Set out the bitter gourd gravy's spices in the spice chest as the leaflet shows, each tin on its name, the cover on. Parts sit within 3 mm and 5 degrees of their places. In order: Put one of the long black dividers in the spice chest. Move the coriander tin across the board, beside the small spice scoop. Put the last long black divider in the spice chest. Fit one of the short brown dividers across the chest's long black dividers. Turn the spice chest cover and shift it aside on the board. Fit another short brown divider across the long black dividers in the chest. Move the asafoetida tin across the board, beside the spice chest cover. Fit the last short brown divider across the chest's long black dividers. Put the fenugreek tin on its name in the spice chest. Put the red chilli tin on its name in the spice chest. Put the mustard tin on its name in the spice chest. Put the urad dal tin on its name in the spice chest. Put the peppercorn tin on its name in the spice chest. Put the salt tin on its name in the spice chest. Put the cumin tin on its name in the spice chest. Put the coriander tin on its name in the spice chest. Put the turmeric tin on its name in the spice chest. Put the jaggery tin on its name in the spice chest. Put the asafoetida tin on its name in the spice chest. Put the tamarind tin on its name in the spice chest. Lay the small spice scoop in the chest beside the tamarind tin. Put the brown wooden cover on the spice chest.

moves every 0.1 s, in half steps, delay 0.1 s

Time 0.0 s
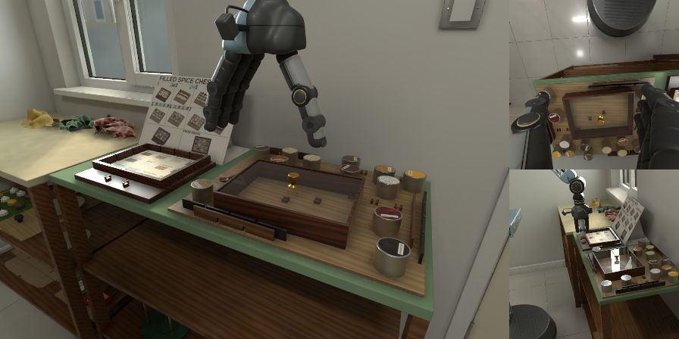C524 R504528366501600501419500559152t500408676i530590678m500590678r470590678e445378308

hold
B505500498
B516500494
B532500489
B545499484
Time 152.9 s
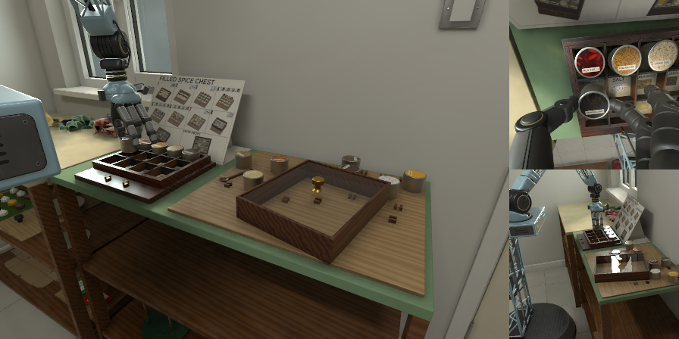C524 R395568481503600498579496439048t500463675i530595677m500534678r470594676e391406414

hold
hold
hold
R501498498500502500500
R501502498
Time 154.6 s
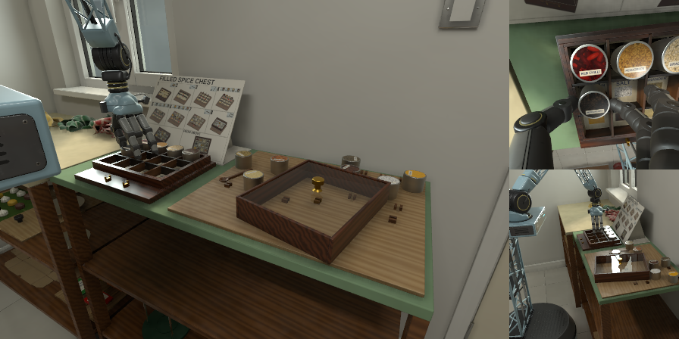C524 R395576480503600499579497438053t500461675i530595677m500537679r470594676e390411418

Rt500494500i500512493m500506499r500513494
Rt500493500i500519490r500517491
Rt500496500i500520488r500520488
R500496500t500499500i500516489m500501500r500516489
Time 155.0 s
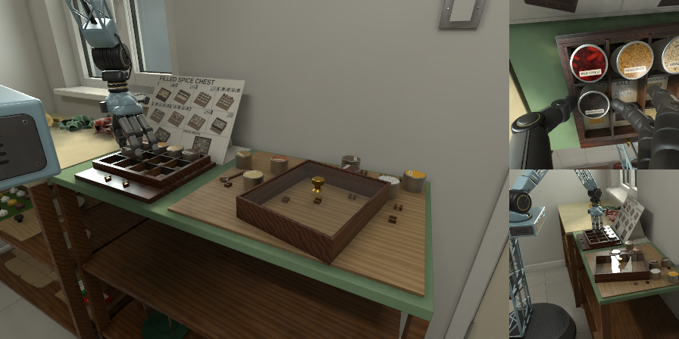C524 R395576480503600499579497438063t500455675i530610669m500542678r470607670e390411418

R501484498i500506495r500513490
R509468497t500499501i500507495m500501501r500508493
R528448490500502500500i500505496r500505496
R556444483500504500500i500505496
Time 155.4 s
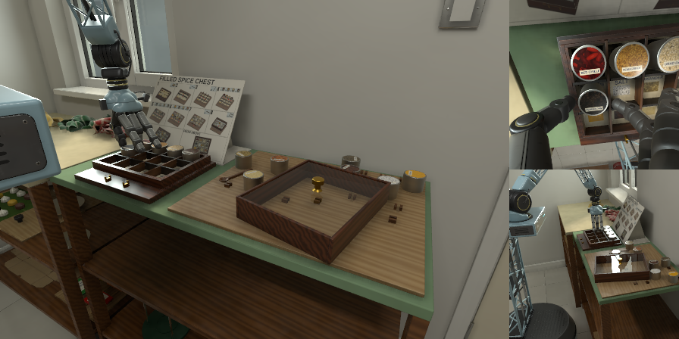C524 R397572480503600499579497438065t500454676i530618663m500543678r470622659e391407415

R591460473499508502500i500505495
R620484463499510502500
R631496461500512500500i500504496e582484491
R629498460498510499500
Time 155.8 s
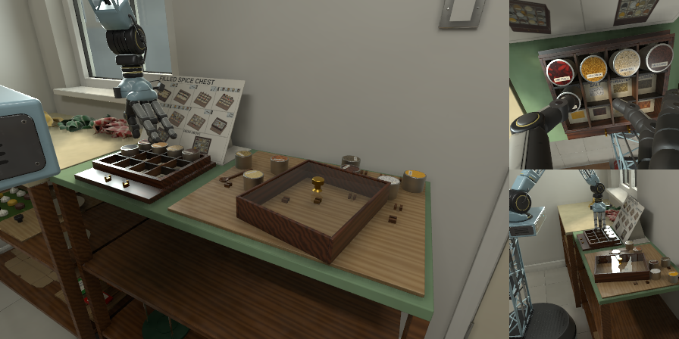C524 R417565474502600499575497434066t500454676i530620661m500543678r470624657e405400411

R628498459498510499500i500505496
R628500459500510500500i500505496
R628498462500512500500
R629498460500512500500i500501499r500500499
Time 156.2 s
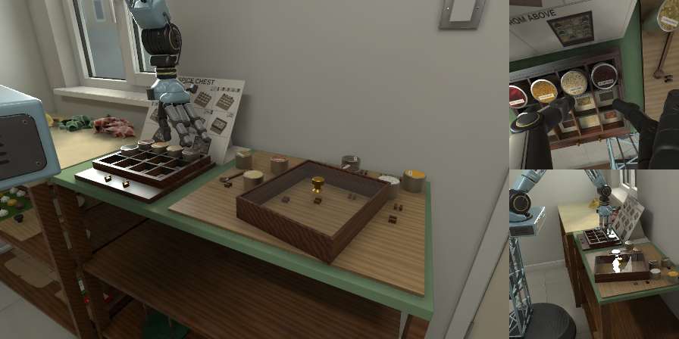C524 R444565466503600498570497428066t500454676i530624658m500543678r470624657e421399408

R627498461500510500500i500501499
R628498459498510499500r500501499
R629498460498510499500e577508483
R628500462500512500500
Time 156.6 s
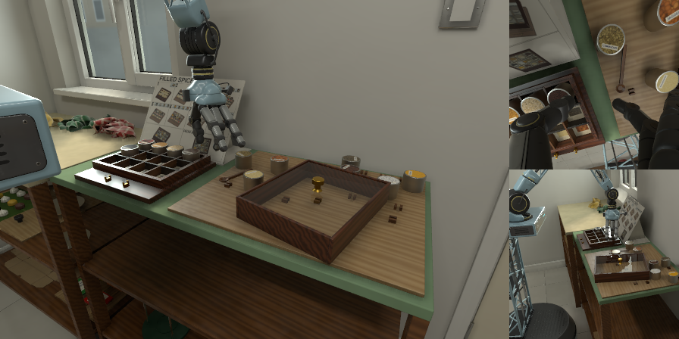C524 R472564457503600498564497423066t500454676i530623658m500543678r470625656e437400405

R628500462500512500500
R628498459500510500500
R627498461500510500500
R629498460500512500500
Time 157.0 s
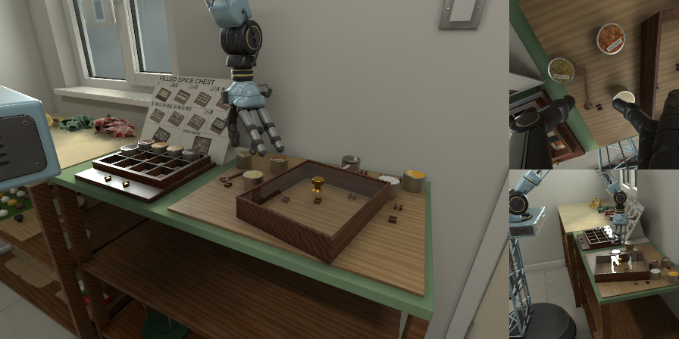C524 R499564449502600497557497418066t500454676i530623658m500543678r470625657e453402401

R629500460500512500500
R628500462501510498500
R628500462501510498500
R628500462500510500500e570532476
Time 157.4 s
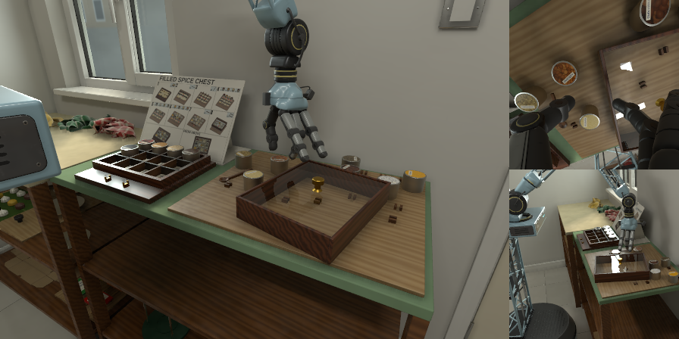C524 R526564441502600497551497414066t500454676i530623658m500543678r470625657e468408397

R629500460500512500500e571534474
R628500459499512497500e567538476
R628498459499510497500e565542477
R628498462501510498500
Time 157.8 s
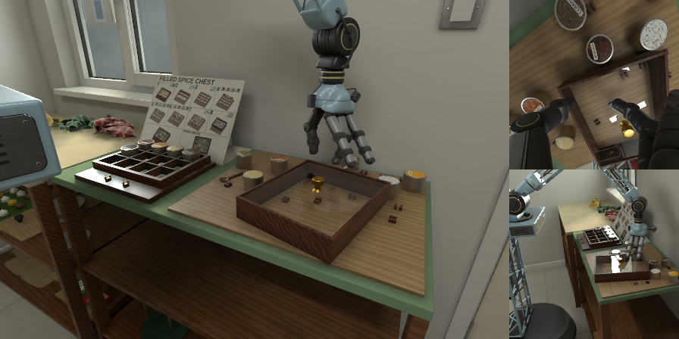C524 R550564433501600497544496410066t500454676i530623658m500543678r470625657e480414393

R629500460501510498500
R621504462501510498500
R604514469500510500500
R579522477
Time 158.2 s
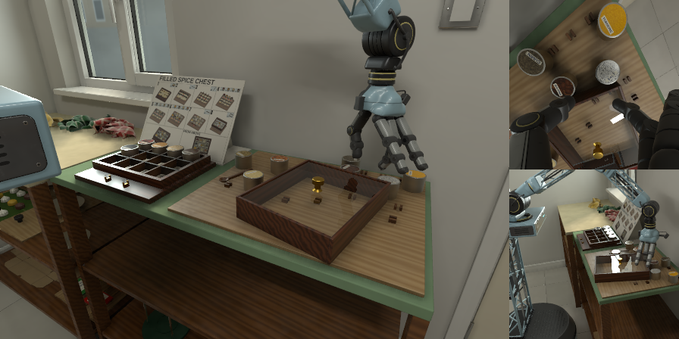C524 R580564424501600496537496407066t500454676i530623658m500543678r470625657e496429387

R542526488501504498500
R512522496
R500512500
R500506500
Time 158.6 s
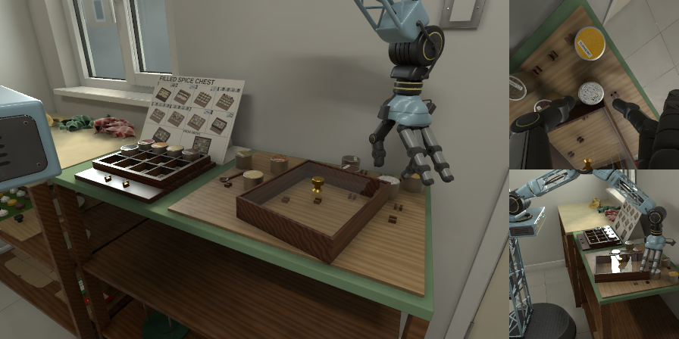C524 R588569422501600497534497406066t500454676i530623658m500543678r470625657e500435386

hold
R498502499
hold
R500502500
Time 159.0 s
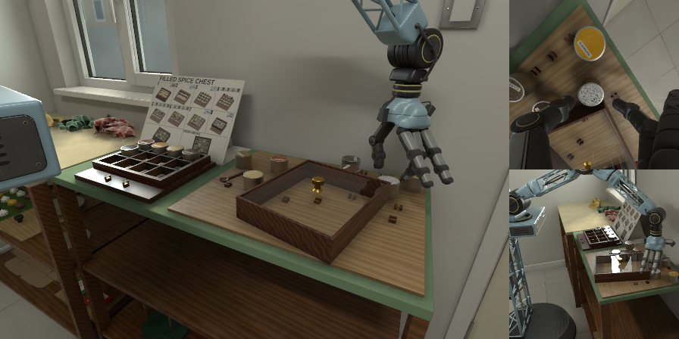C524 R588570422501600497534496406066t500454676i530623658m500543678r470625657e500435386

hold
hold
R499504502500494500500
R499512504500490500500
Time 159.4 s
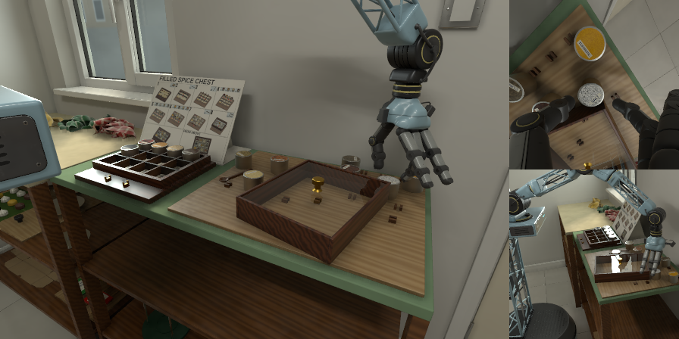C524 R588570422501600497536496407066t500454676i530623658m500543678r470625657e501435386

R498528506500488500500
R498540506500488500500
R499534504500492500500
R502520501t500502500m500498500
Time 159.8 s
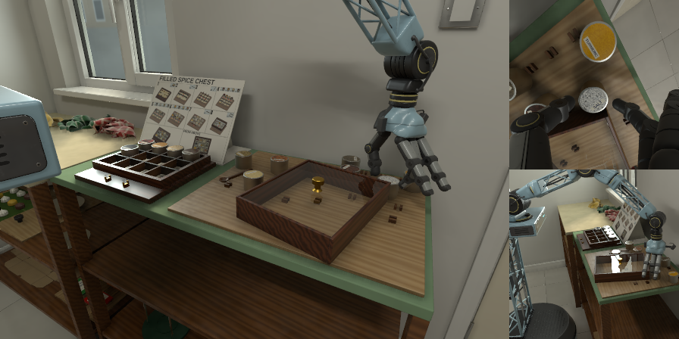C524 R588577423501600496543496410066t500454676i530623658m500543678r470625657e502440387

R500510500t500505500m500495500
R498506499m500495500
R500504500t500506500m500494500
Rt500506500m500494500
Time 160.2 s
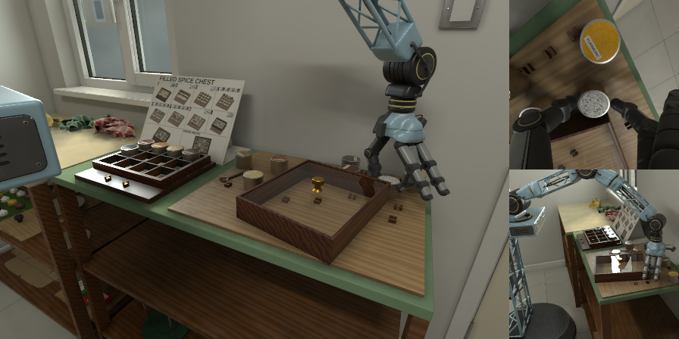C524 R588579423502600497543496410057t500458676i530623658m500538679r470625657e503441387

Rt500506500m500494500
Rt500501499m500499499
Rt500512497i500499500m500481495r500496503
Rt500524492i500496503m500463486r500493506
R500498500t500534488i500493506m500451478r500493506
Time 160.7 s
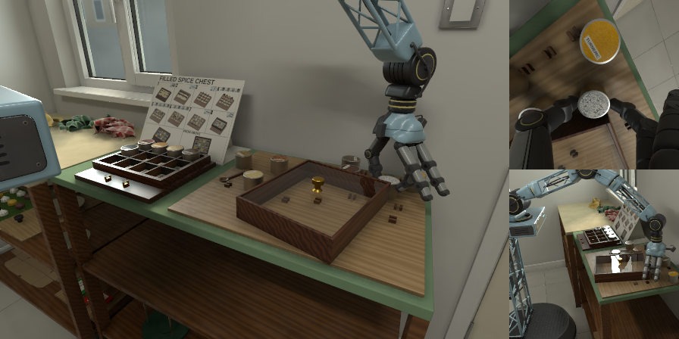C524 R588579423502600497543496410050t500461676i530621660m500535678r470623659e503441387

R500486500i500494505r500492506
R500470500i500495504r500492506
R500444500i500495503r500492506
R497420501i500496503r500492505
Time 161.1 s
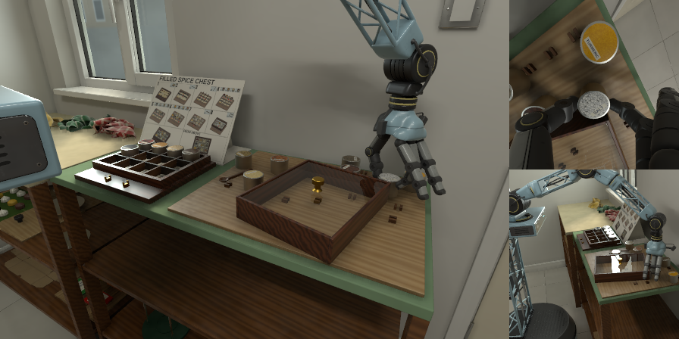C524 R588575423502600497543496410048t500463675i530612667m500534678r470613666e501437386

R489394505i500497502r500492505
R471386507i500495503r500492505
R441398518i500498501r500492505
R410422525499502502500i500498501r500493504
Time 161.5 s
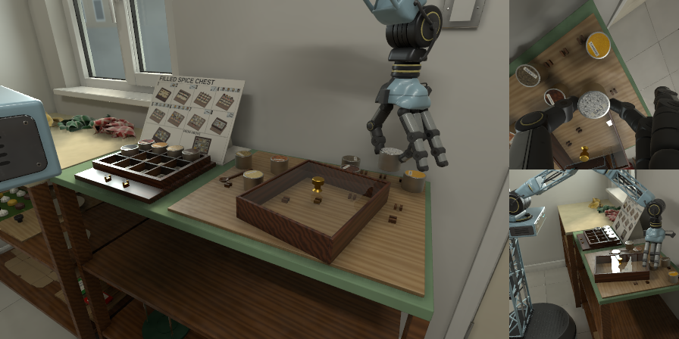C524 R584553424502600497543497410048t500463675i530606671m500534678r470604672e492421385

R388458532i500497502r500496502e428426509
R377486534499504502500e430440513
R374504535i500497502r500498501e431452518
R374506535499504502500e432458521
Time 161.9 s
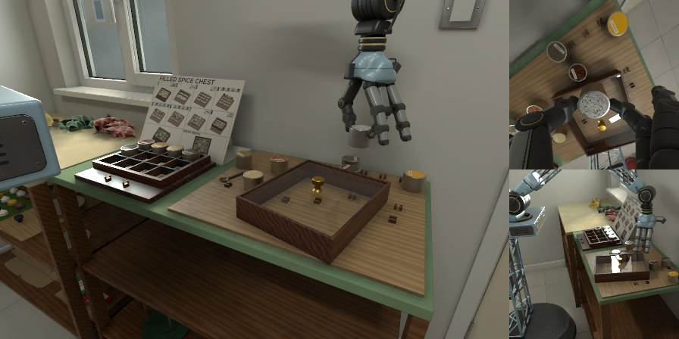C524 R564546430502600497541497409048t500463675i530604672m500534678r470599675e481409386

R374508535i500500499e432462521
R374508535497502501500e432466521
R374508535497504501500i500499500r500499500
R374508535i500495502
